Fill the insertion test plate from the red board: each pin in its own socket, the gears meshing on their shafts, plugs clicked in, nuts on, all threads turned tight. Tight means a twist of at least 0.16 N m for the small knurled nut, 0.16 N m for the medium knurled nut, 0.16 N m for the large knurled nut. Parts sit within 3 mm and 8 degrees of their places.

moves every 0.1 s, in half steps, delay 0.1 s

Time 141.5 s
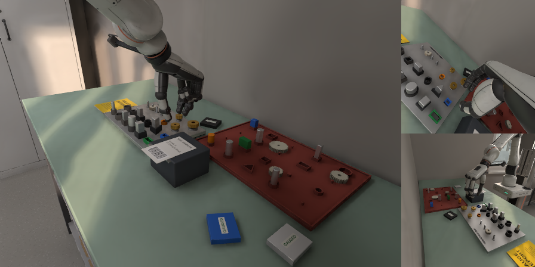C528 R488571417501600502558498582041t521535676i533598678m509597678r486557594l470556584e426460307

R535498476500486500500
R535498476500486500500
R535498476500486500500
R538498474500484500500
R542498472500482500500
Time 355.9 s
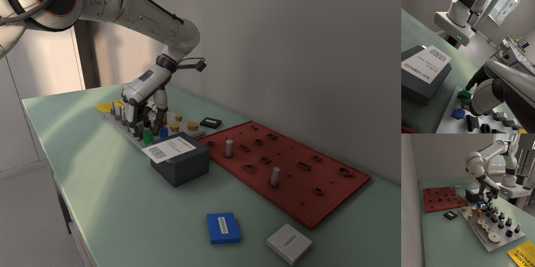C528 R466584411499600500420500440014t521541676i522593678m509560602r486558591l470556584e444497345

R500482498m500501502r500499502
R500474496m500501502
R500474496
R500480498
hold
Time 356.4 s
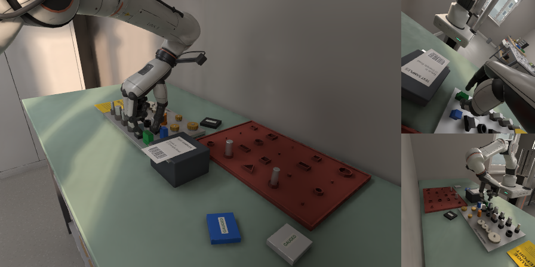C528 R466579411499600501420500440014t521541676i522593678m509561605r486557593l470555585e443496345

hold
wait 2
R500498496
R500498494
hold
hold
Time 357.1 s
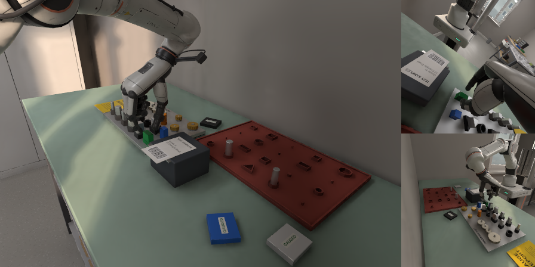C528 R466579410499600500420500440014t521541676i522593678m509561605r486557593l470555585e443495344

hold
R504480496t500495500i500504500
R510462493i499504500
R527456484
R539464476498498500500
